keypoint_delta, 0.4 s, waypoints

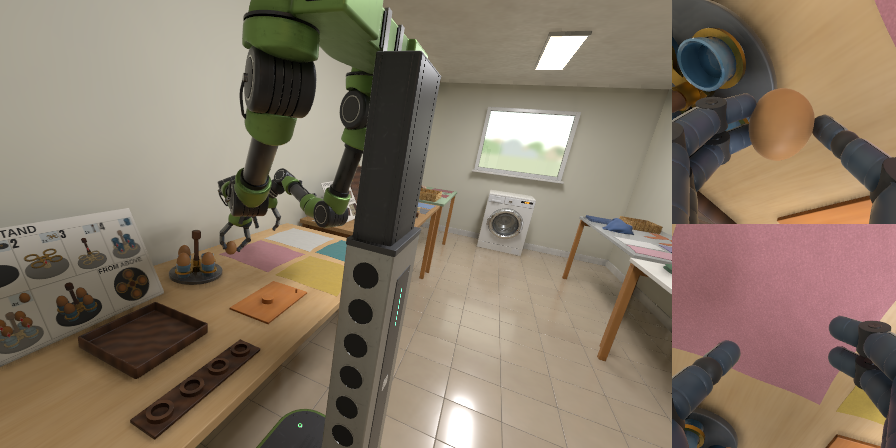R -276 423 1404, 0 100 0, 100 0 5, 61, tips 0 -39 145, 12 39 147, -12 38 146. L -363 457 1192, -22 96 -17, 91 26 31, 37, tips 0 28 146, 12 -27 146, -12 -26 146. Base. Camera 1381, 3 26 97, 99 -11 0

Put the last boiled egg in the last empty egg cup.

R500500500495500500504500500t500500500i500500500m500500500 L443497497481496500503504533t500495499i500505499m500504499 B500500500
